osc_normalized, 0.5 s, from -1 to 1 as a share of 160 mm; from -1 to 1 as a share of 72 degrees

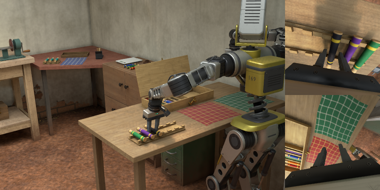R 358 -199 242, 0 0 -100, -77 -64 0, 40. L 248 466 38, 17 1 -99, -7 100 0, 37. Base. Camera -1274 1376 833, 83 -46 -32, -50 -86 -4

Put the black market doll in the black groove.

[0.000, 0.000, 0.000, 0.000, 0.000, 0.000, 0.27, 0.001, -0.001, -0.001, 0.000, 0.000, 0.000, 0.65, 0.000, 0.000, 0.000]
